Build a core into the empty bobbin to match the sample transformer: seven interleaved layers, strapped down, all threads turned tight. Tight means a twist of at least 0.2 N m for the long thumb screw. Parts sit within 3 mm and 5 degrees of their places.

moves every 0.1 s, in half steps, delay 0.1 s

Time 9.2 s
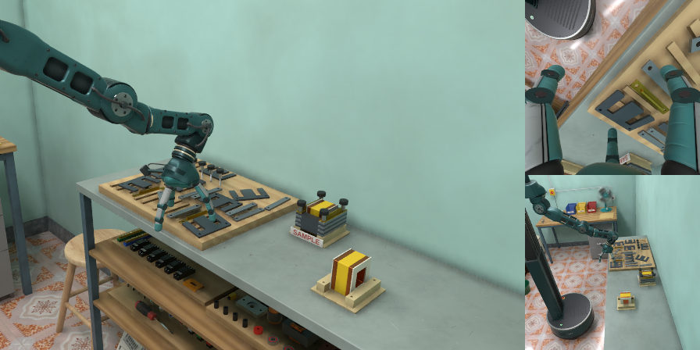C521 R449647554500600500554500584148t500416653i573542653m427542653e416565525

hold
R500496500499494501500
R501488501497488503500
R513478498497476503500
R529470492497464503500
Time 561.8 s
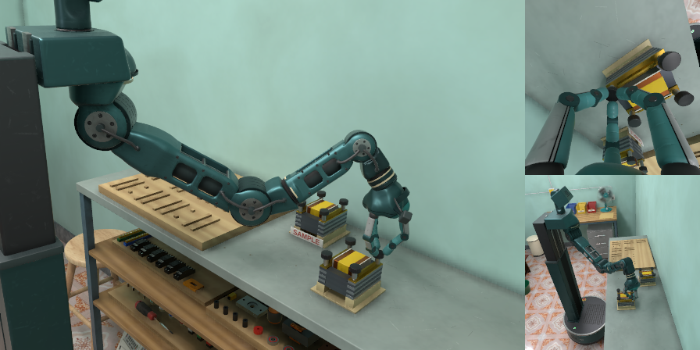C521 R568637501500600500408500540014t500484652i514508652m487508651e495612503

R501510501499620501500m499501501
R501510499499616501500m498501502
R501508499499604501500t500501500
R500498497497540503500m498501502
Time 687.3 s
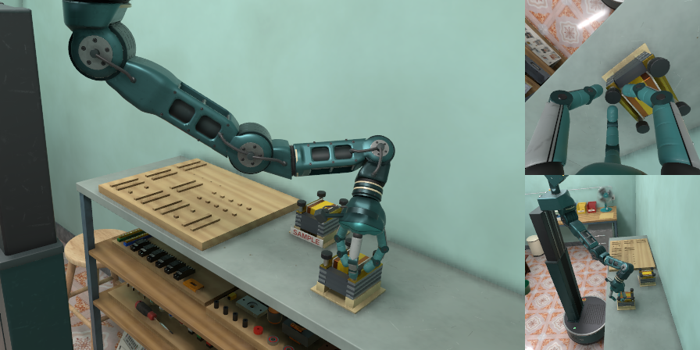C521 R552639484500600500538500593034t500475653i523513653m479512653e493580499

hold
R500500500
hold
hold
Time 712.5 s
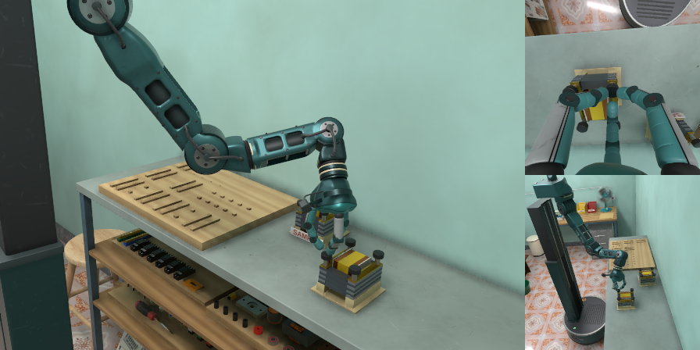C521 R538634497500600501468499595015t500484652i514508653m486508653e469584504

R499504499499382499500
R501518499499380499500
R501532499500396500500
R499524499500480500500
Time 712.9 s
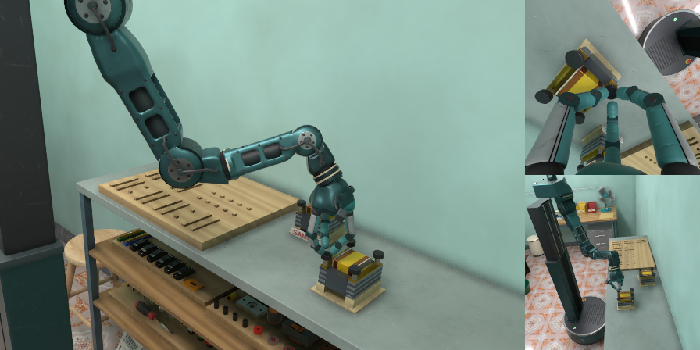C521 R538636497499600499407500536015t500484652i514508652m486508653e458590500

R497512500500568500500
R497512500501610501500
R500510500501620501500t500501500
R500510500499624501500
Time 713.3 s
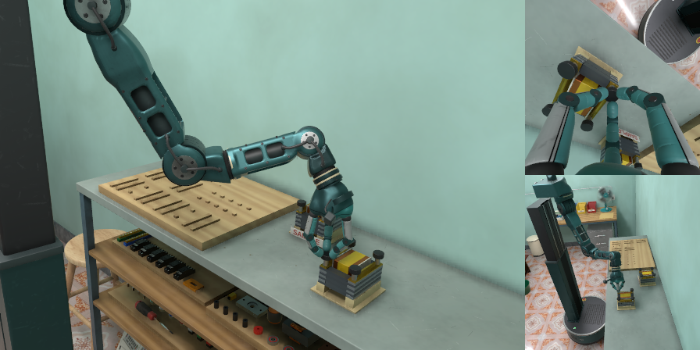C521 R538637497501600501431500573016t500483652i514508652m486508652e460589501

R499510499497624503500
R499510499499624504500
R499506499500606503500
R499492499497524503500
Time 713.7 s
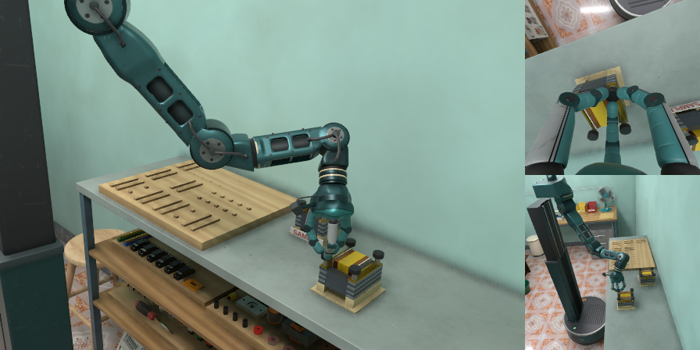C521 R538637497501600501511499599016t500484652i515508653m486508653e473581505

R499478499497438503500m501499499
R496478499499394501500
R493488499499390501500
R496496499497430500500
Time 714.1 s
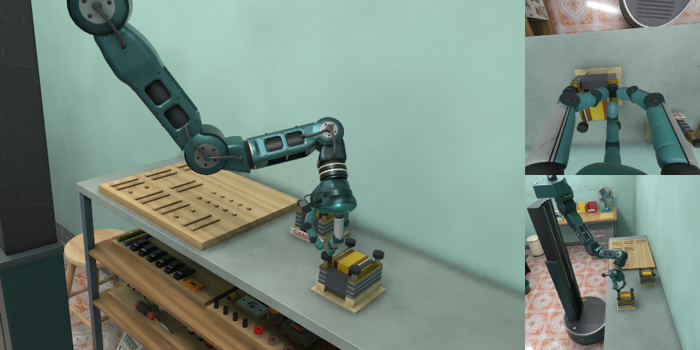C521 R538634497500600500468500595015t500484652i514508652m487508652e469584504

R500500497499474499500m499500501
hold
hold
hold
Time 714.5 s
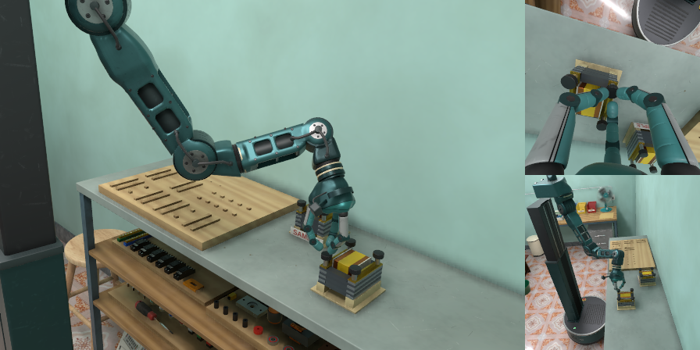C521 R538634497500600500449500586015t500484653i514508652m486508653e464587503

hold
R496500502501452501500
R499502501501402501500
R500518500500382500500
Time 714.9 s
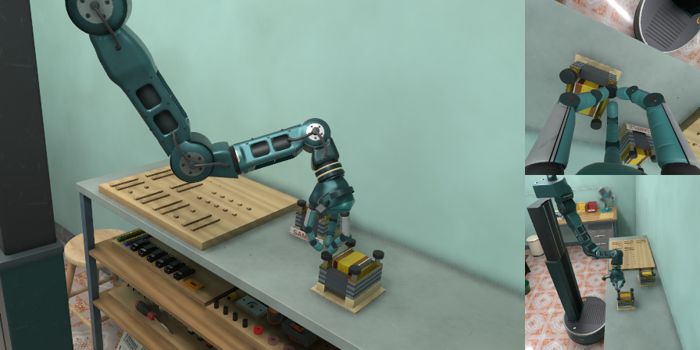C521 R538634497499600500430499572015t500484653i514508652m486508653e463588502

R501530499500398497500
R501524499500478497500
R499512501501566499500
R499512501501610501500t500498501m501499499
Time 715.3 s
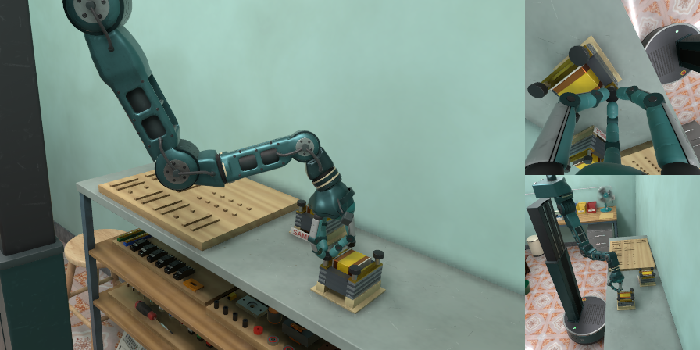C521 R538637497500600500408500539015t500485652i514508652m485508653e457591499

R500512500500620503500
R500512500500622503500t500498501
R499510499499622501500
R499510499500622503500t500497502m501499500
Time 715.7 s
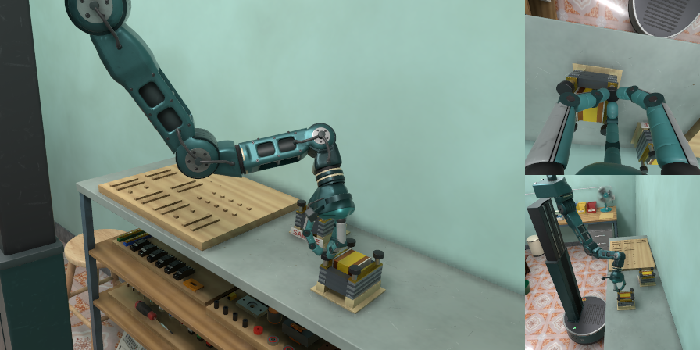C521 R538637497501600501469499595015t500486651i514508652m486508652e466586503

R499508499500606503500t500496502
R499492499497526503500m502499500
R497478500499438501500t500495503
R497480500500392500500t500498501
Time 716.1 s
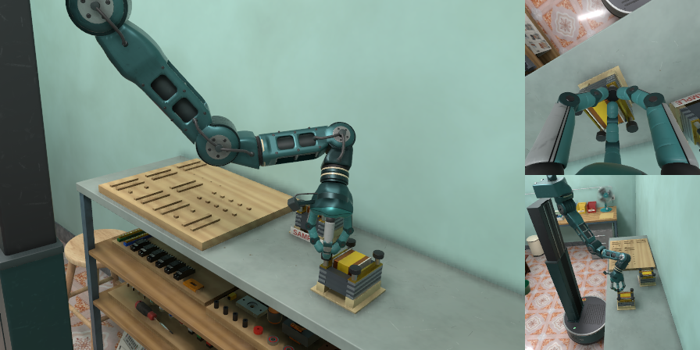C521 R538636497500600500510500600016t500483653i514508652m486508652e476579505

R496488499499382501500t500501499m499500500
R496496499499380501500t500502499
R499504499500380500500t500502499
R501520499501382499500
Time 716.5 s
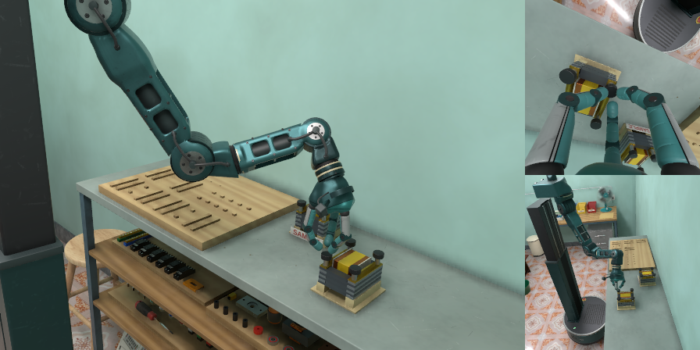C521 R537634497499600500430499572016t500483653i514508652m486508652e463588503

R501530499500398497500
R500524497500478497500
R497512500500566500500
R497510500501612501500
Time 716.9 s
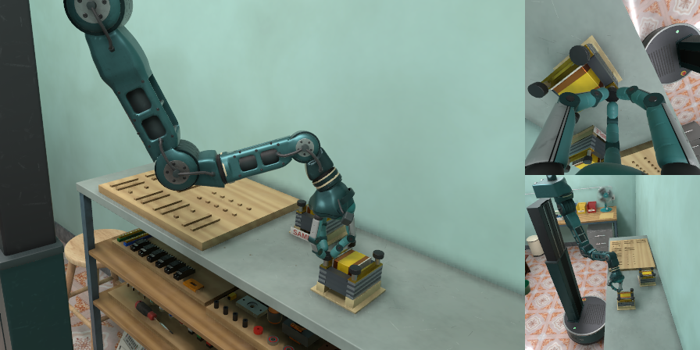C521 R538637497501600500408501538015t500484652i514508652m486508652e456591499

R500510500501622501500
R500510500500622503500
R499510499500622503500m501500501
R499510499500622503500t500500501
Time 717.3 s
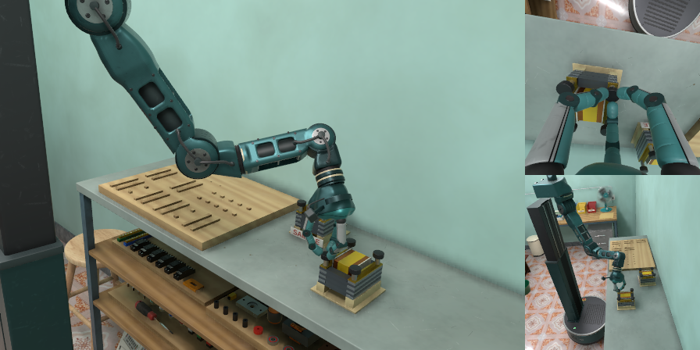C521 R538637497501600501469499595016t500484652i514508653m486508652e465586503

R499506499499608504500
R499492499497526503500
R499478499497438503500
R496480499499392501500
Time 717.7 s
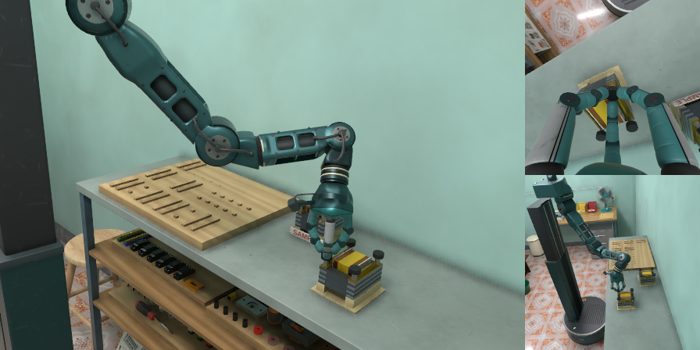C521 R538636497501600501509499600015t500484653i514508652m486508653e475579505

R493488499499382501500
R493496499499380501500m500500499
R499502499500382500500
R501520499501382499500
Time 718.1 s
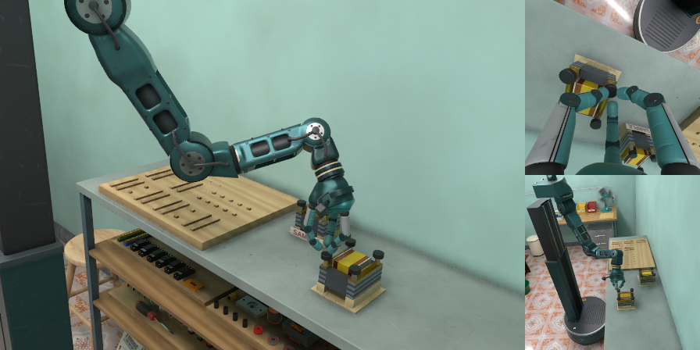C521 R537633497499600500430499572015t500484653i514508652m487508653e463588503

R501532499500398497500
R501524499500478497500
R497512500500566500500t500499500
R497512500500612503500m500500501
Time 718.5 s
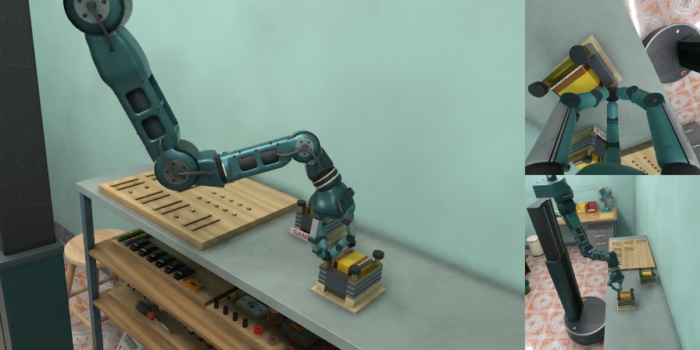C521 R538637497501600500408501538015t500485653i514508652m486508652e456591499

R500512500500622503500
R500512500500622503500
R499512499500622503500
R499512499500624503500
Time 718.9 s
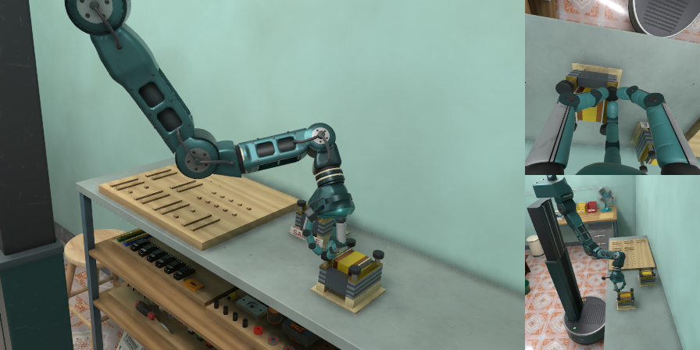C521 R538637497501600501469499595015t500484652i514508652m487508652e466586503

R497508497497608503500
R498494496496526504500m499501502
R497480497499436504500
R496480499500392503500
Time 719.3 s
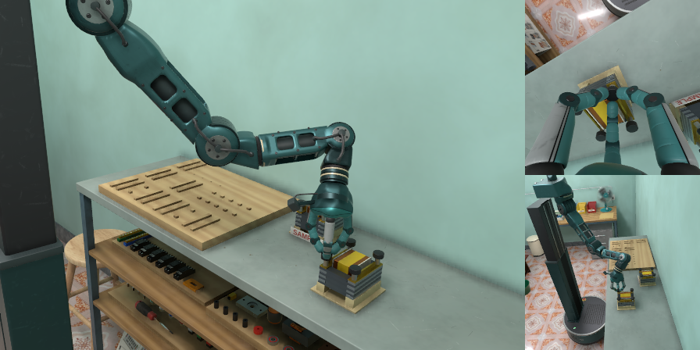C521 R538636497500600501509499600016t500484653i514508652m486508653e475579505

R494488497497390500500m500500499
R496496499499430499500m501500499
R499498499499474499500
hold
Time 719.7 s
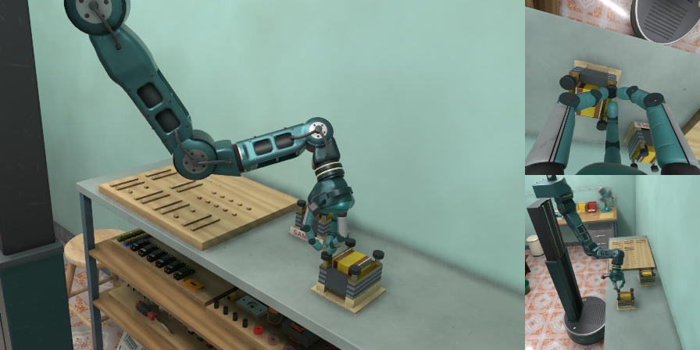C521 R537633497500600500449500586015t500484653i514508652m486508653e465587503

hold
hold
hold
R497500500501452501500
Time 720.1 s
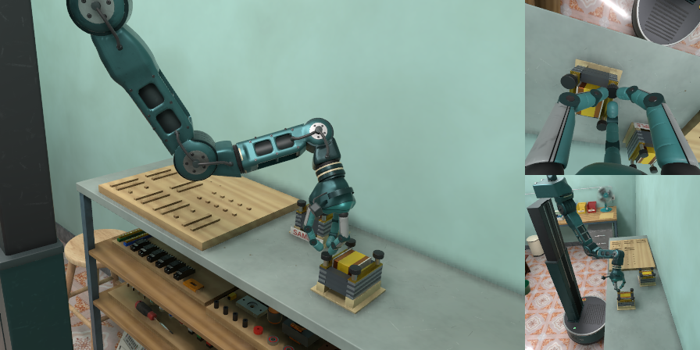C521 R538634497500600500449500586015t500484653i514508652m486508653e464587503

R499504501501404501500
R500518500500382500500
R501530499500396497500
R501524499500480497500
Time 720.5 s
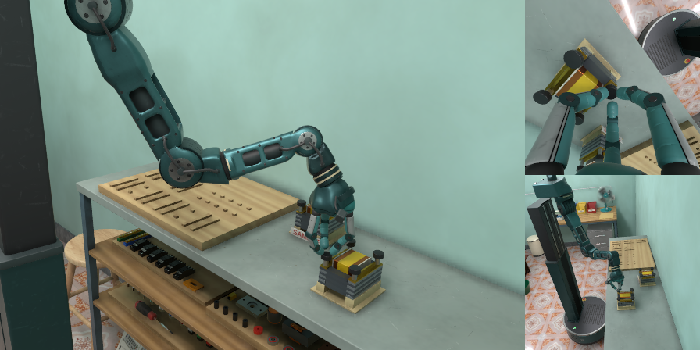C521 R538636497499600500407499536015t500484653i514508652m486508653e458590500

R500512500501566499500
R499512501501610501500
R500512500500622503500
R500510500500622503500
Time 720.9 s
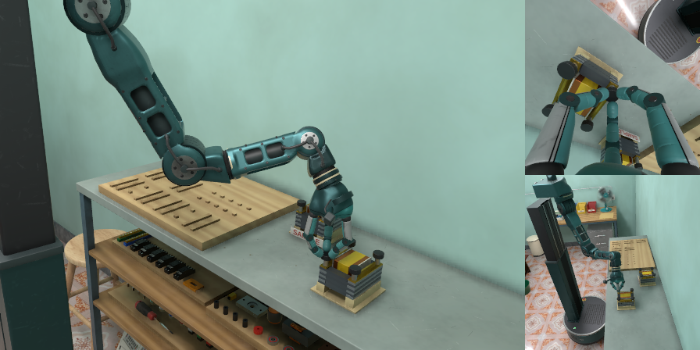C521 R538637497500600501432500573015t500485652i514508652m486508653e460589501

R499510499499622501500
R499510499499622501500
R499506499499606504500m501499499
R499492499499524504500t500498502
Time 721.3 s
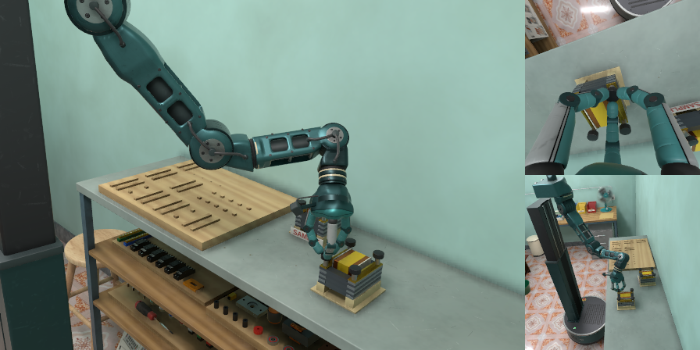C521 R538637497501600501511499599015t500485652i514508653m485508653e473581505

R499478499499438501500m502499499
R497478500500392500500
R496488499500382500500t500500499m500500501
R494498497499382499500t500501499
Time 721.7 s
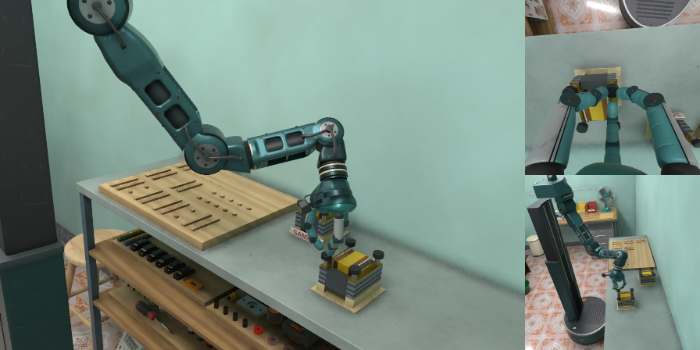C521 R538634497499600501467499595015t500483654i514508652m487508652e469584504

R499504499499382499500
R501520499500382500500
R501532499500396500500
R500524497500478497500
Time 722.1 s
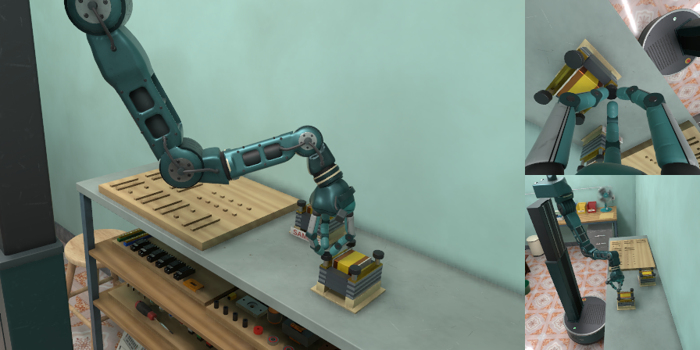C521 R538636497499600500407499537015t500484653i514508652m486508653e458590500

R497512500501566499500
R497512500501612501500m501500499
R500512500500622503500
R499510499499622504500
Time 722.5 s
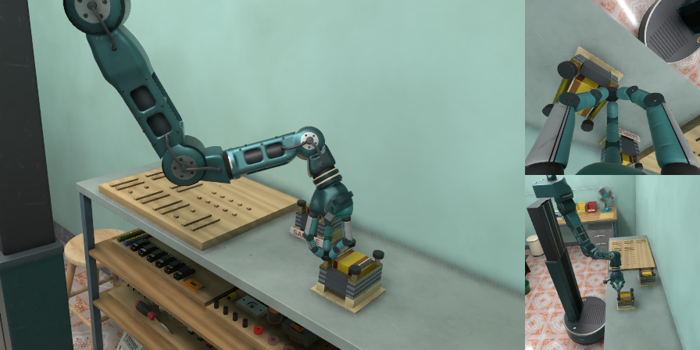C521 R538637497501600501432500573015t500484652i514508652m486508652e460590501

R499510499500622503500
R497510500500624503500
R497506500499606504500
R497492500497526503500m501500501
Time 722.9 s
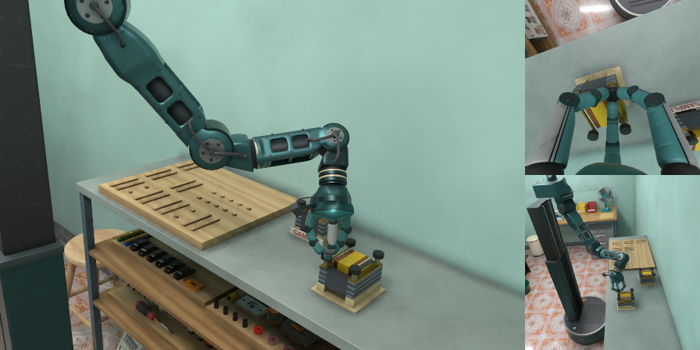C521 R538637497501600501511499599016t500485652i515508653m486508652e473581504

R497478500497438503500t500499501i498499500
R496478499499392501500
R494488497499382501500i499500500
R494498497500380500500
